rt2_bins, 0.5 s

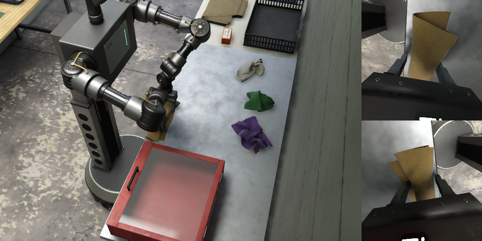R 336 -88 19, -1 14 -99, -100 -4 0, 67. L 331 51 20, 1 -14 -99, 100 4 0, 72. Base. Camera 928 -1167 1545, -25 59 -77, 93 36 -3

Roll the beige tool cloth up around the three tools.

0 128 128 134 128 128 128 84 128 128 133 128 128 128 79 128 128 128
